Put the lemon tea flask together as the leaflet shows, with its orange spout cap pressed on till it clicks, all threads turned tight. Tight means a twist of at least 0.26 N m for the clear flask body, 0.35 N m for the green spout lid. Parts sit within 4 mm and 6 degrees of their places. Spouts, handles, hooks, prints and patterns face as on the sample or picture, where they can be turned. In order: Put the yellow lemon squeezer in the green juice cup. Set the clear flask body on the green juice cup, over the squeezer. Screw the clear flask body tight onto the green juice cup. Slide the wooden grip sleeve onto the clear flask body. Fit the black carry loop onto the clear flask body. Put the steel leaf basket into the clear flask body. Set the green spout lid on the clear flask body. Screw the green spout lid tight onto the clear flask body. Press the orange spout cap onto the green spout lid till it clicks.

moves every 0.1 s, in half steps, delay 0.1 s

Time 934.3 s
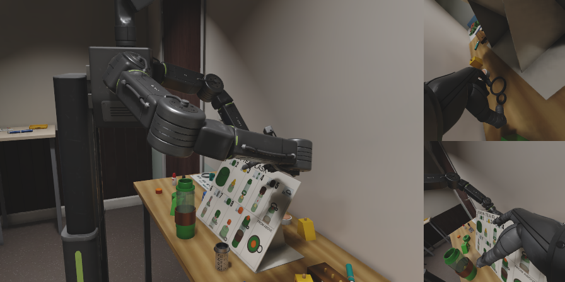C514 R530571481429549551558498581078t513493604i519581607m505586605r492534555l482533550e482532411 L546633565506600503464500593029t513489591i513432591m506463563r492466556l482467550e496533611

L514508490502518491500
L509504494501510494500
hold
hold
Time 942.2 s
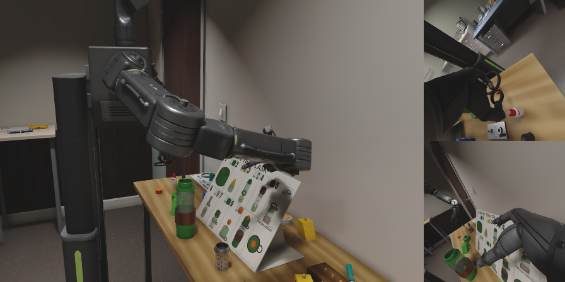C514 R529571481429549551558498581078t513493604i519581607m505586605r492534555l482533550e482532412 L445621629509599489578500563017t514482591i515442592m506462552r492464547l482465542e422518656

L472584513500538502500
L489572505500528502500e558546494
L494554501500518500500
L496534499502512500500
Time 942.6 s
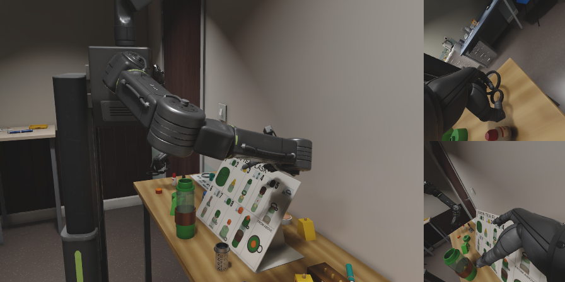C514 R530571481429549551558498581078t513493604i519581607m505586605r492534555l482533550e482532412 L441635631505599488590500544017t514482591i515442592m506462552r492464547l482465542e432526655

hold
Lt501494497i501508497r500500499
Lt500496498i500505498
L500500500m500500501r500500501l500501501
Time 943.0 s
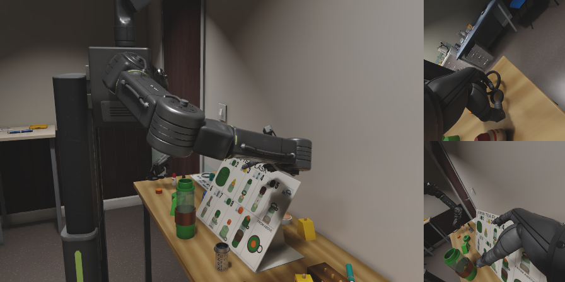C514 R529571481429549551558498581078t513493604i519581607m505586605r492534555l482533550e482532412 L440639631505599488591500541017t514482591i514442592m506462552r492464547l482465542e434528655

Lm500500502
hold
hold
hold
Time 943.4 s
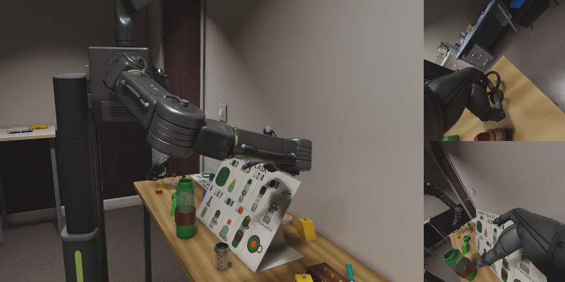C514 R529571481429549551558498581078t513493604i519581607m505586605r492534555l482533550e482532412 L441639631505599489591500541017t514482591i514442592m506462554r492464548l481466543e434528655

hold
L498500499
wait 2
L494510493500510500500
L489522490500518500500
L487528489500524500500
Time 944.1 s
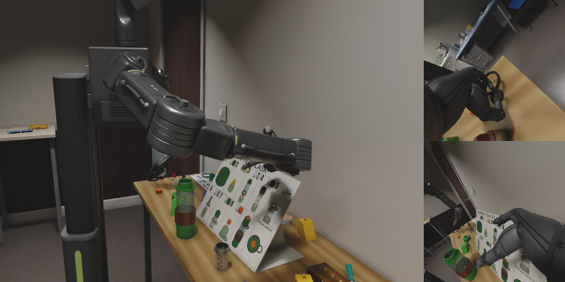C514 R529571481429549551558498581078t513493604i519581607m505586605r492534555l482533550e482532412 L440640631505599488593500537017t514482591i514442592m506462554r492464548l481466543e435529654

L489526490500522500500
L492522494e511522493
L495518497500508500500e507518494
L496512499e499514496
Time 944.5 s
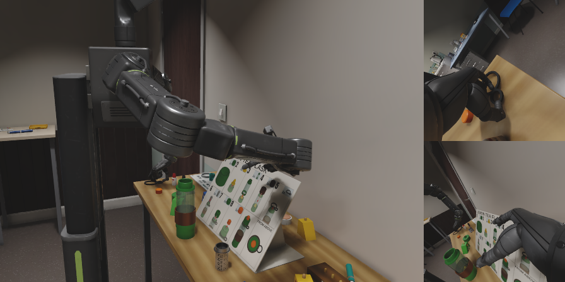C514 R530571481429549551558498581078t513493604i519581607m505586605r492534555l482533550e482532412 L439645629503599488596500527017t514482591i514442592m506462554r492464548l481466543e438533653

hold
hold
Li501507498r500501500l501500501
Li501508497l501500500
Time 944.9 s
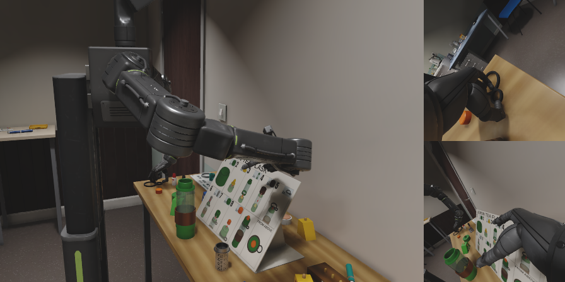C514 R529571481429549551558498581078t513493604i519581607m505586605r492534555l482533550e482532412 L438645629503599488596500527017t514481591i514441592m506462554r492464548l482466544e437534653

Li501506498r500500499
Lt500499499i500502499r500499500l500500499
Lt500501500i500499500l499500500
Lt500502500i500498500
L500500500500502500500t500503500i500498500
Lt500503500i500497500
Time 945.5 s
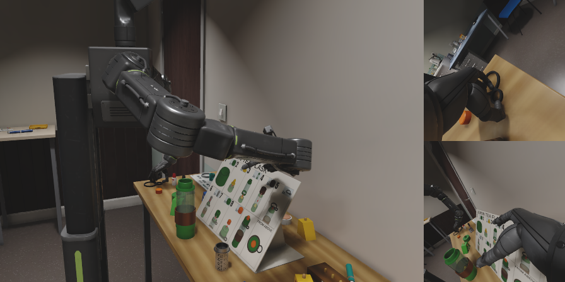C514 R529571481429549551558498581078t513493604i519581607m505586605r492534555l482533550e482532412 L438645629503599488596500527019t514482591i514440592m506462554r492464548l481466543e438534653

Lt499505500i499494500m500501502r500500501l501500501
L498500499502502500500m500501504r500500503l501500503
L498496499i499496499m500500505r500502505l501501503
L498478499500496500500m500500505r500501503l501502503
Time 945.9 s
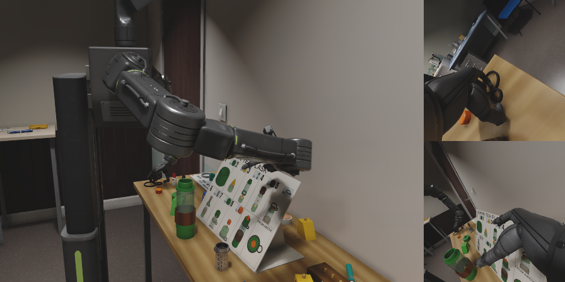C514 R529571481429549551558498581078t513493604i519581607m505586605r492534555l482533550e482532412 L439645629503599488597500525026t513488591i513434592m506463558r492464551l482466546e438534653

L498460500500488500500m500500504l501501503
L496458501502472500500t500499500r500500502l500501502
L496468499502456501500
L495482497502442501500l500500501
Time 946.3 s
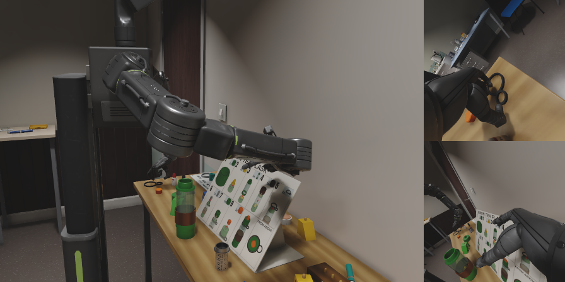C514 R530571481429549551558498581078t513493604i519581607m505586605r492534555l482533550e482532412 L438640630504599489594500535027t513488591i513434591m506463562r492465553l482468548e432529655

L496490499503434503500r500501501l500500501
L496492499505430503500
L496492499505428503500
L496492499503428503500r500500501
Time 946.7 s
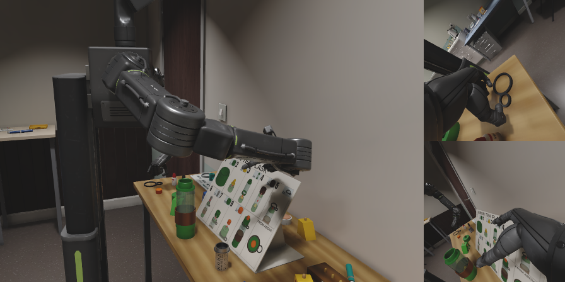C514 R530571481429549551558498581078t513493604i519581607m505586605r492534555l482533550e482532412 L438638629506600494573500568026t513487591i513434591m506463562r492466555l482468549e428526655

L496492499503430503500
L496494499501430504500
L498494499501430504500
L498494499501428504500
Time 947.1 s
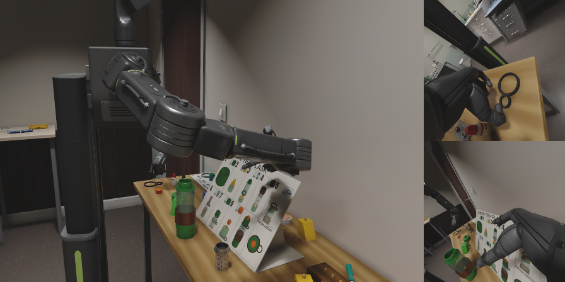C514 R529571481429549551558498581078t513493604i519581607m505586605r492534555l482533550e482532412 L438637629505600498537500593026t513487591i513434591m506463562r492466556l482468550e424523656

L498492499501430506500
L498492499501434504500
L496492499501440504500
L496494499500448502500
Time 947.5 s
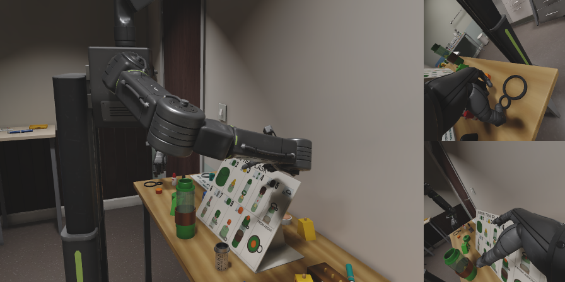C514 R529571481429549551558498581078t513493604i519581607m505586605r492534555l482533550e482532412 L438636629502600500497500600026t513487591i513434591m506463562r492466556l482468550e420520656

L496496501499456502500
L498498499499466502500
L498498499499476502500
hold
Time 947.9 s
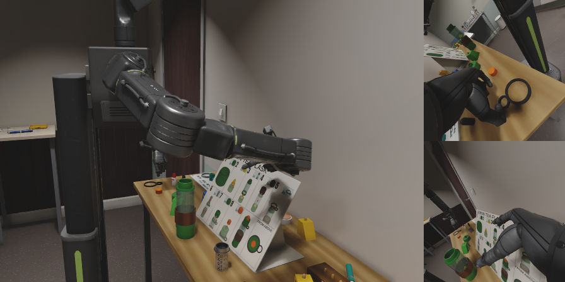C514 R529571481429549551558498581078t513493604i519581607m505586605r492534555l482533550e482532412 L437635629500600500471500596026t513487591i513434591m506463562r492466556l482468550e419519655

L498498499500494500500
hold
hold
hold
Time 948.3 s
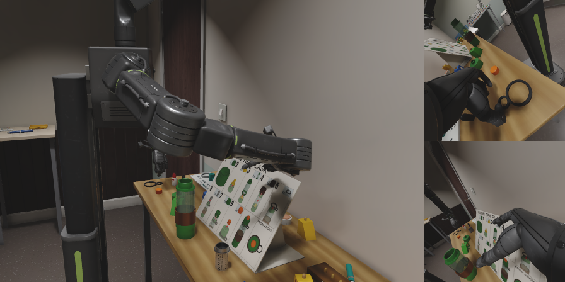C514 R529571481429549551558498581078t513493604i519581607m505586605r492534555l482533550e482532412 L437635629500600500467500594026t513487591i513434591m506463562r492466556l482468550e419519655

L498516500500502498500t500499500i500502500
L498534500500504498500t500498500i500503500r500500499
L498546499t500499500i500502500r500501500
L498546499500504500500t500497499i500503499r500500499
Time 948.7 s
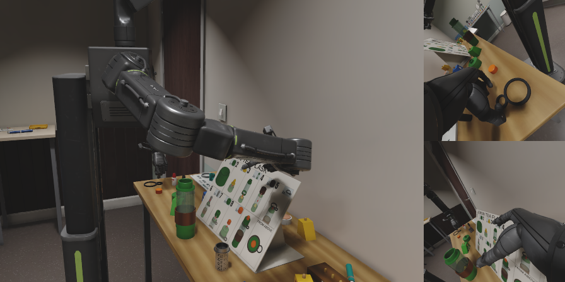C514 R529571481429549551558498581078t513493604i519581607m505586605r492534555l482533550e482532412 L437639629500600499468501595024t513486591i513436591m506463562r492466555l482468550e421523655

L498538499t501500500i500499500r500500501
L498530499i500499500
L498518500
L498510500502500500500t500501500
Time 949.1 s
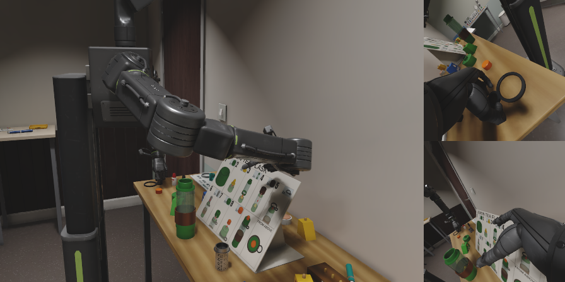C514 R530571481429549551558498581078t513493604i519581607m505586605r492534555l482533550e482532412 L437645629500600499469501595023t514485591i513436591m506463562r492466556l482468550e425529655

L498502500
Lr500500499
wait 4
L498500499
hold
hold
hold
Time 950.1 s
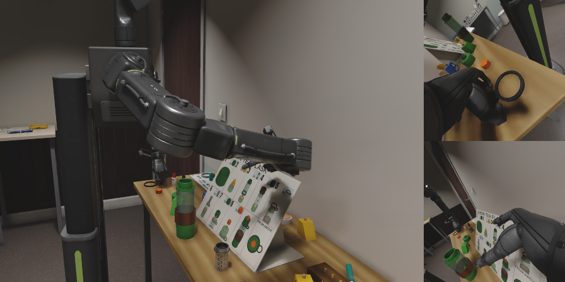C514 R529571481429549551558498581078t513493604i519581607m505586605r492534555l482533550e482532412 L437646629500600500469500595024t514486590i513435591m506463562r492466555l482468550e425529654

hold
Lt500496500i500505500
hold
Lt500496500
Li500505500
Lt500498500
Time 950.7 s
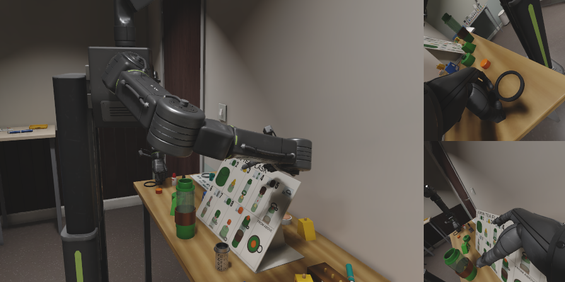C514 R529571481429549551558498581078t513493604i519581607m505586605r492534555l482533550e482532412 L437646629500600500469500595017t514482590i514441591m506463562r492466555l482468550e425529654

Lt500498500i500504500
Lt501497500i501505500
Lt501497500
Lt500501500i500501500
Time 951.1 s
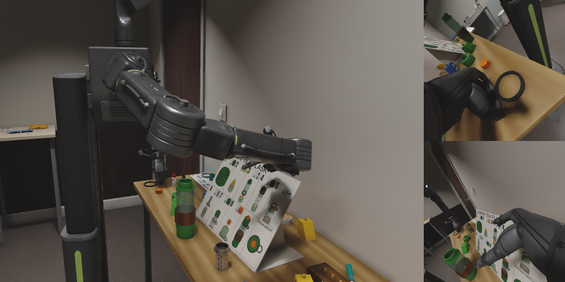C514 R529571481429549551558498581078t513493604i519581607m505586605r492534555l482533550e482532412 L437646629500600500469500595014t514480591i515445592m506463562r492466555l482468550e425529654

Lt500497499i500503499
Lt500493497i501506497m500500497r500500497l501499498
Lt500491497i501507496
hold
Lt501491497i502510496m500500497r500500498l500500498
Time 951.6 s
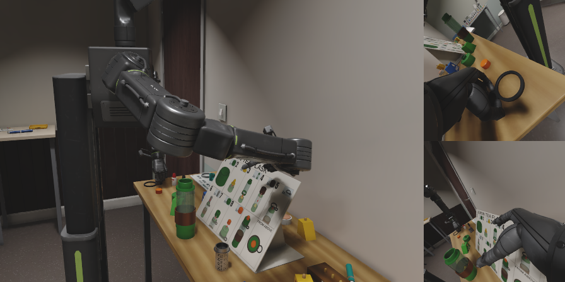C514 R529571481429549551558498581078t513493604i519581607m505586605r492534555l482533550e482532412 L437646629500600500469500595013t514479591i514444592m506463559r492466553l483467548e425529654

Lr500500498
Lm500500497r500500498l500500498
hold
Lt500491496m500500498r500500498l500499498
hold
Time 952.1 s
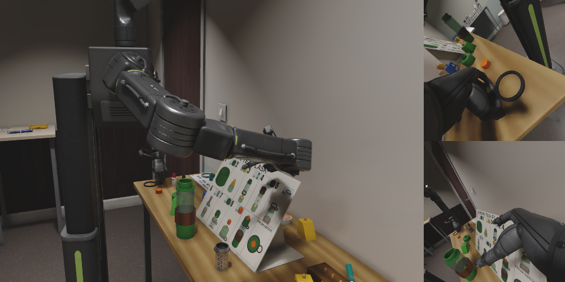C514 R529571481429549551558498581078t513493604i519581607m505586605r492534555l482533550e482532412 L437646629500600500469500595013t515479591i515444592m506463555r492466549l482466544e425529655

Lm500500498r500500498l500499498
L500498500
L500490498
L498476499m500499499r499499499l500499499
L498460499500502500500
L498440500500504500500t500494498i501508497m500499499
